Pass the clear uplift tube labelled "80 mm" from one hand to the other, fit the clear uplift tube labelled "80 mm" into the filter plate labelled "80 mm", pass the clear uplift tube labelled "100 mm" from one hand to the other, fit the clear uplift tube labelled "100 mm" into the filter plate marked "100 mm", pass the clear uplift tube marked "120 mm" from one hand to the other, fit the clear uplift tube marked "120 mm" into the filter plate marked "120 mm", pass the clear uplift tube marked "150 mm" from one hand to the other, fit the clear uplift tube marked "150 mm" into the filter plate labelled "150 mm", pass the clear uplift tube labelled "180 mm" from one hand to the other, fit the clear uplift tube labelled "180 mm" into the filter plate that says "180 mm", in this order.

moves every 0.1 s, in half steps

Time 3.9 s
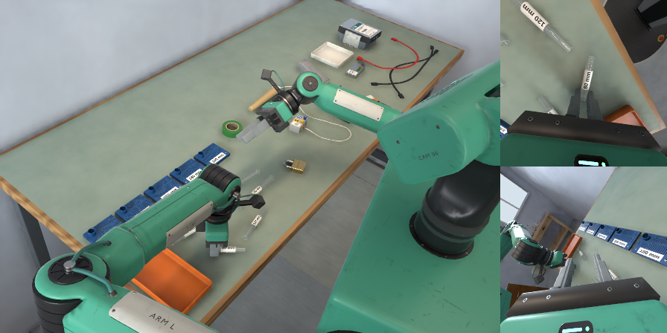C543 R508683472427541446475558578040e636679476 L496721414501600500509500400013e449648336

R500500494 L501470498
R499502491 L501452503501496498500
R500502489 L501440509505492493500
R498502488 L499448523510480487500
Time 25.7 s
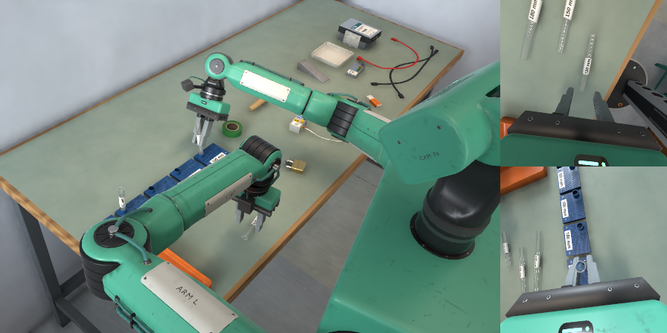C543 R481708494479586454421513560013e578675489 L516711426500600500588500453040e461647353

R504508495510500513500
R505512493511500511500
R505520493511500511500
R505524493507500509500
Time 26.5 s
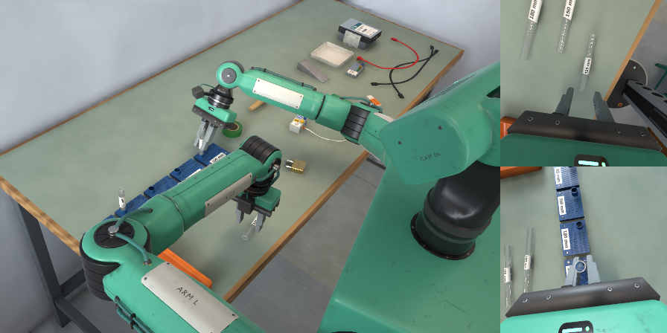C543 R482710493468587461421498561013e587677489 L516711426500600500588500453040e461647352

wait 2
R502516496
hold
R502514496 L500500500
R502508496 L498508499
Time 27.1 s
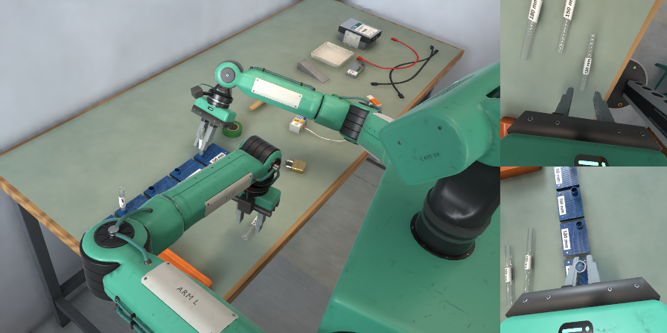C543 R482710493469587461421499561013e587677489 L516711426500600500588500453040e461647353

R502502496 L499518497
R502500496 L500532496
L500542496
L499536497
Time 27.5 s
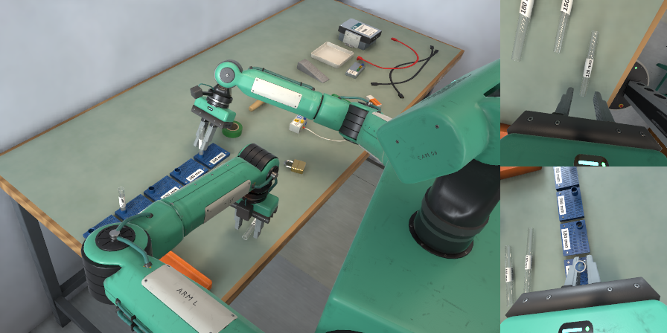C543 R482710493470587461421500561013e587677489 L515718426500600500588500453040e461650352

R502500496500500500527 L500524496500500500460
L500510496
hold
L501498498
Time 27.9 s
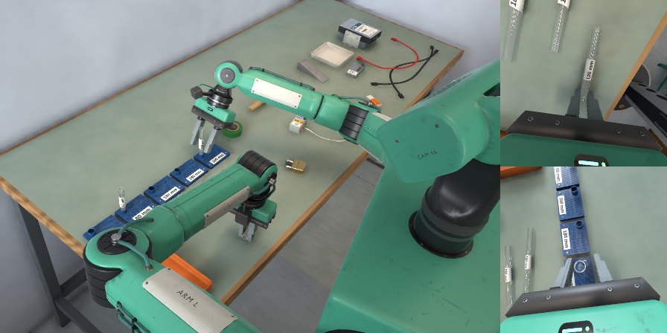C543 R482711493470587461421500561040e587677489 L515721426500600500588500453013e461652352

R503494499 L501496498
R507482505 L501486498
R511464511 L501472498501500498500
R517446518 L494452498503500497500
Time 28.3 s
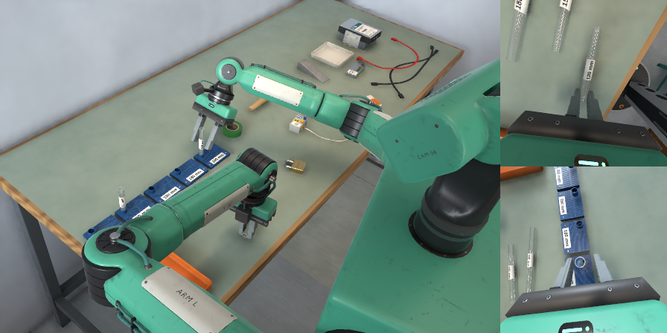C543 R483707495470587461421500561040e587675490 L515718426500600500588500453013e461651352

R520436519498502499500 L483440495510500496500
R523448503491508501500e517478511 L457448493524500488500
R525466480482516501500 L432466491536498480500
R530474458469528502500 L416478489545498475500
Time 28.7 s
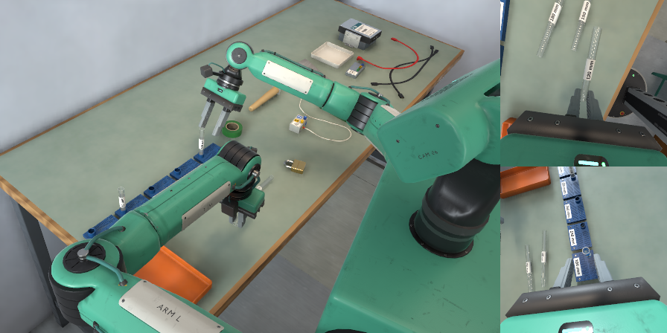C543 R488697496467584457425504566040e593671492 L506708426509598516589500454013e451649339

R536472439458538502500 L407484490549498475500
R536472413454542502500 L407486490552498474500
R528472390451544503500 L410484489551498476500
R514478378454540502500 L422486489543498479500
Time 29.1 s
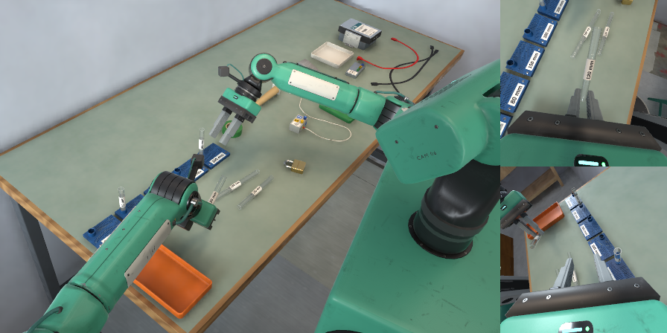C543 R494691478450567445447526581040e611671490 L486705424526583550589500455013e442661309

R503482372458536502500 L438488492535498484500
R497486371462534504500e543506485 L465494496521500491500
R496488375466530503500e531508487 L486496496508500497500
R494490389471526503500e514516488
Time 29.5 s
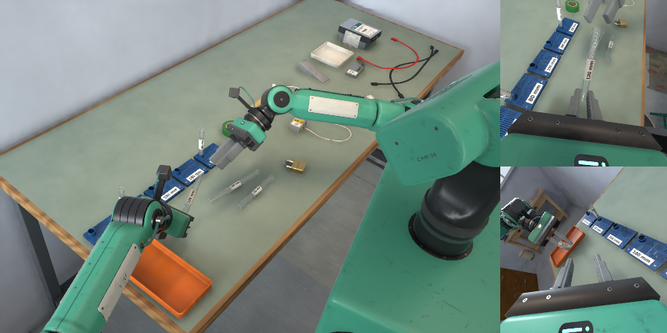C543 R493689451434550444467548581040e622671487 L477703423532571563589500455013e442667298

R491492406475522503500e502522490 L501498498
R488498434484514502500 L501500498
R487502462493506501500
R492502484
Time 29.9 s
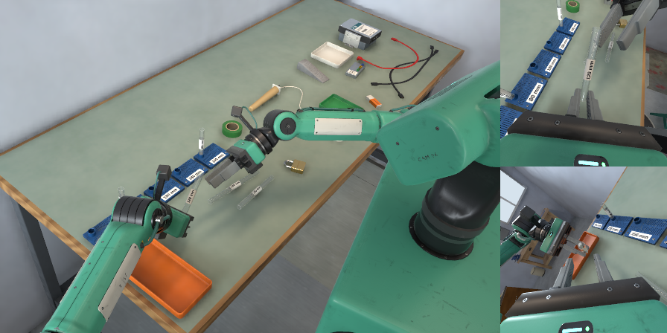C543 R491688438427542446476558578040e621675485 L477703423532571563589500455013e442667298

hold
hold
hold
hold
R501500498
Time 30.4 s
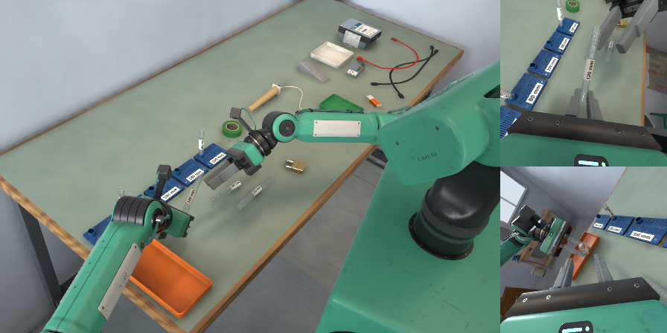C543 R490689437427542446476558578040e621675485 L477703423532571563589500455013e442667298

hold
R501500498
hold
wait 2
R491502490
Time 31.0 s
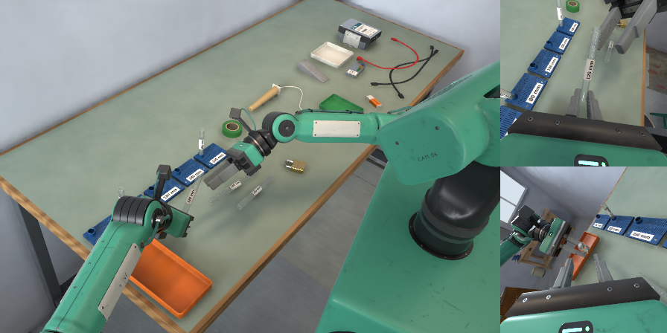C543 R490689437427542446475558578040e621676485 L477703423532571563589500455013e442667298

R477510482499500502500
R462520471
R452524465 L501498498501500498500
R458520470
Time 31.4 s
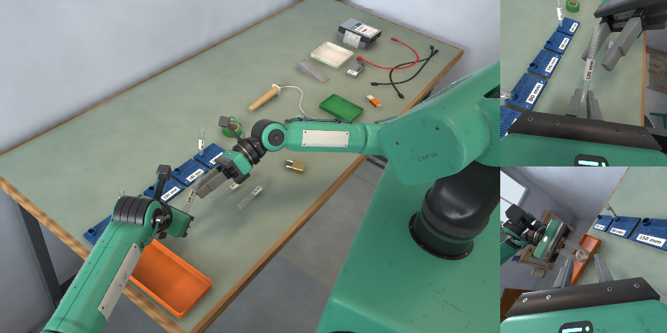C543 R482693432427541445475558577040e612685482 L477703423532571563589500455013e442667298

R472512480502502501460
R488506488
hold
hold
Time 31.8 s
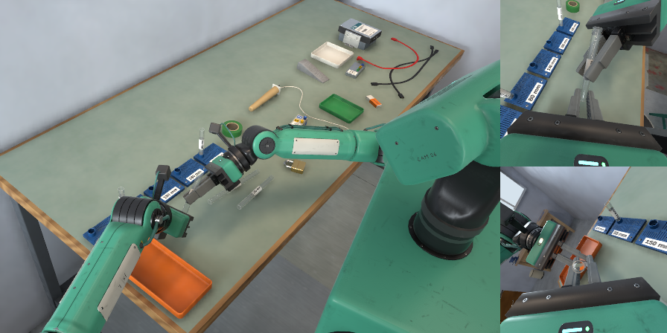C543 R478695429426541446475558578014e608688481 L477703423532571563589499455013e442667298

L501498498502500501527
L501498498
hold
L502498496500500500500
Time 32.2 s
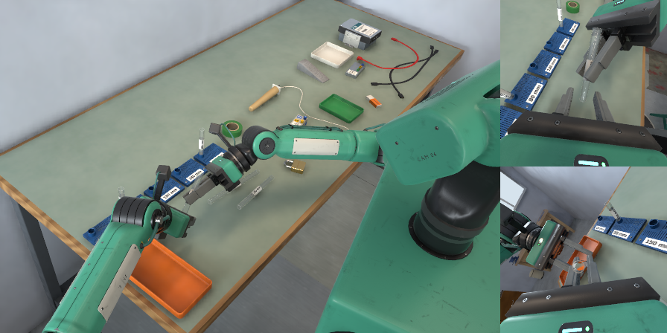C543 R478695429426541446476558578013e608688481 L477703423532570563589500455040e442667297

L500496496
L495484485
R501498498500498500500 L490472472
R493498495503496499500 L492466462497502503500
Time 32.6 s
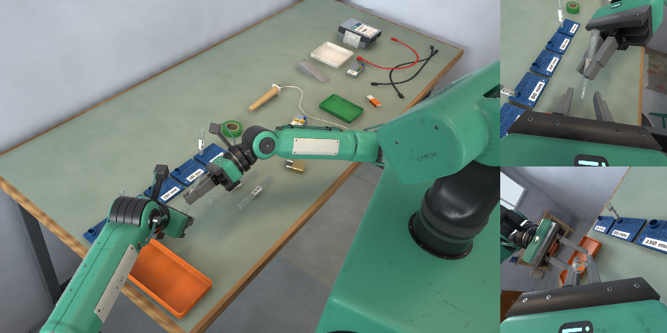C543 R478695430427541446475558578013e608688481 L476701420532571563589500455040e441665295

R480498492507492499500 L504468454491508505500e488466478
R452502485517480496500 L529482445483516510500e487458490
R424506479525468493500 L552496437476524516500
R403506473530460491500 L553504440474524515500
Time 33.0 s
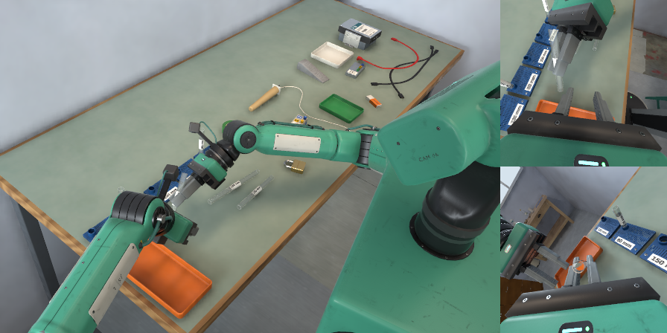C543 R471696428434547442468552579013e591691480 L480697411532578554585501448040e439657292

R395506472534456490500 L542502450478518512500
R392504473536454491500 L527500470486510507500
R394504473536456491500 L514498488
R396506474536456491500 L504500495500502500500
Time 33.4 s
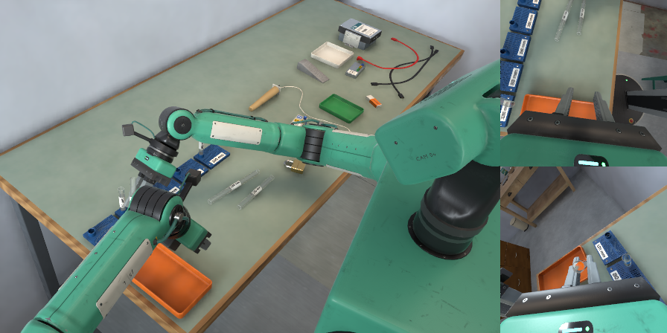C543 R448698423458566437445536575013e554685475 L487697403531586540579500439040e438653294

R397508477535456493500
R410512482531464493500
R430516486526472495500
R459514494516484498500
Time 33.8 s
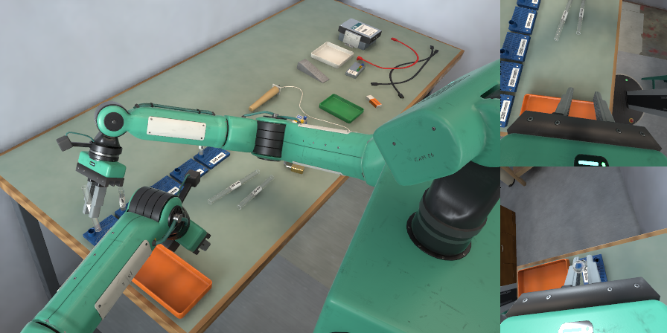C543 R427700419481581445426525562013e525673462 L487697403531586540579500438040e438653294

R484508498507494499500
R497504501 L504498502
R502502501
hold
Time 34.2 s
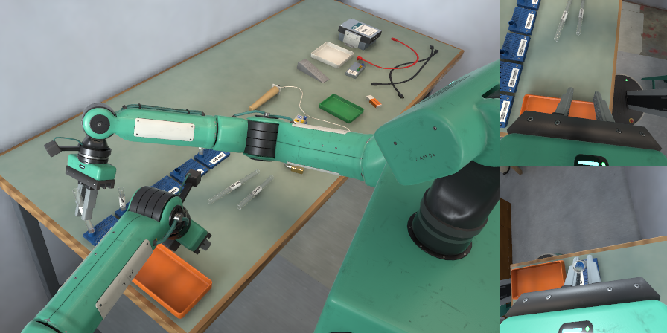C543 R423702418485584448423523559013e522671460 L487697403531586540579500438040e438653294

R503500499
hold
hold
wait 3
R504498500 L504498502
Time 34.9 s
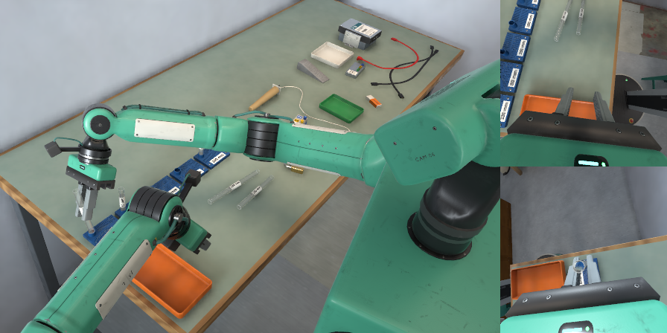C543 R423702418485584448423523559013e522671460 L487697403531586540579500438040e438653294

hold
hold
hold
R500504504
R500510511500498500500
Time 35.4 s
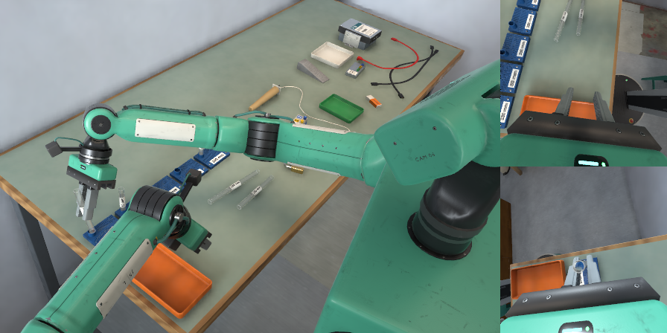C543 R423703419485584448423523559013e522671460 L488697403531586540579500438040e438653295

R501510509
R501508503
R500508500
R499506502
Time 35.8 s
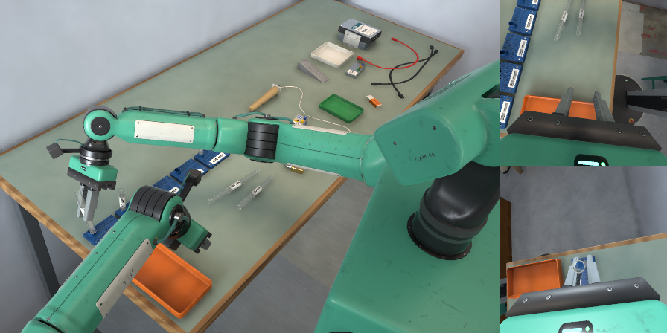C543 R423705420486584448422523559013e522672460 L488697403531586540579500438040e438653295

R497506503
R493508506
R493508506505500504500
R498506504504500506500
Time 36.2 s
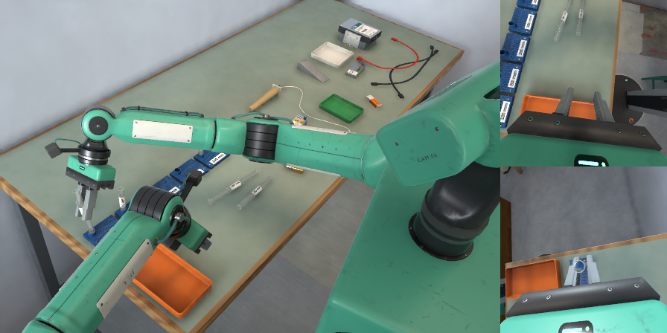C543 R422705421485584448422523559013e521671459 L488697403531586540579500438040e438653295

R502504501507500509500
R504504500510502513500
R505504498512502514500
R505506498510500513500
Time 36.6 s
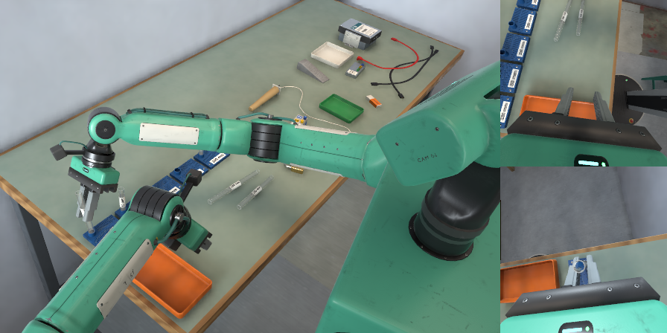C543 R422705420479586453421514560013e524673461 L488697403531586540579500438040e438653295

R506510496510500513500
R508514497510500513500
R508520497509500510500
R506524496508500508500
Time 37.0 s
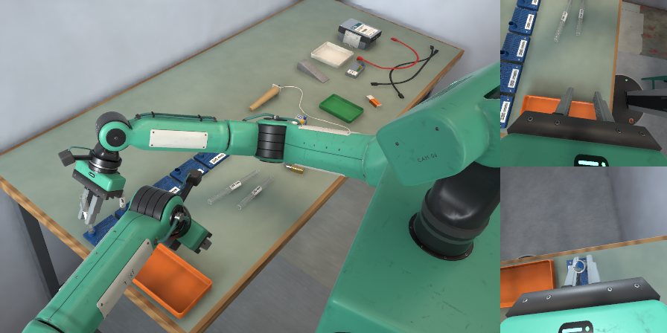C543 R424706419471586458420503561013e528675464 L488697403531586540579500438040e438653295

R506524496507500505500e509506504
R505524498505500504500
R504518500502500501500
R503518499500500496500
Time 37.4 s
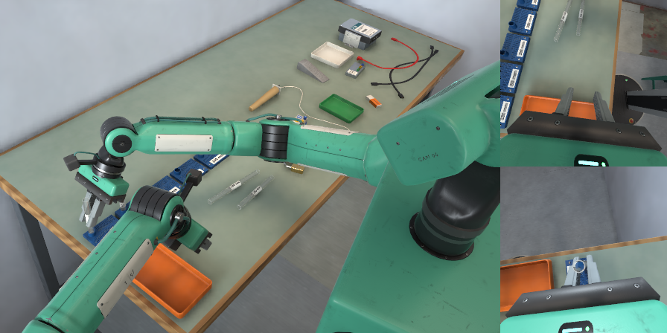C543 R424708419467586460420498561013e530676465 L488697403531586540579500438040e438653295

hold
R503518499
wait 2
R503508499
R503502499501500498527
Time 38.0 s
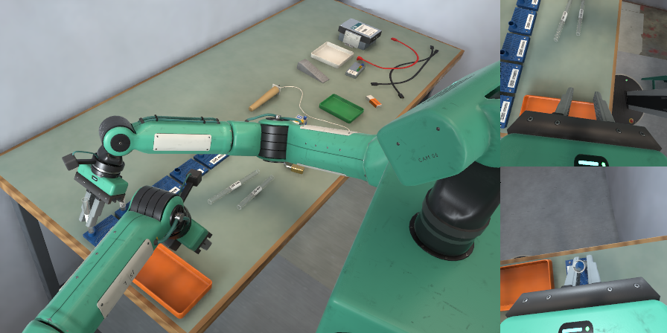C543 R424708419469586460420499561013e529675465 L488697403531586540579500438040e438654295

R503500499
L503498499
hold
R503492499 L504498500
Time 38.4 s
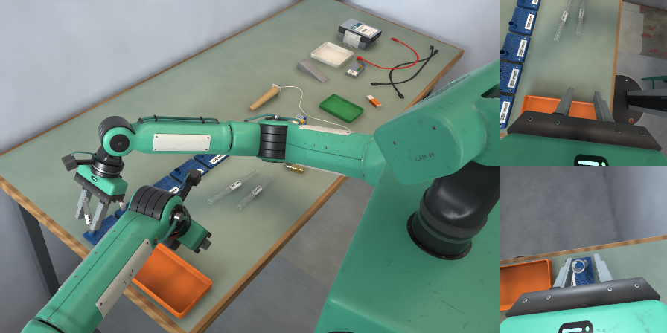C543 R424708419469586460420500561040e529675465 L487697403531586540579500438040e438653295

R507482505 L507502509
R514466514 L513506525
R525448528 L525510549
R538436539496500500500 L538512570
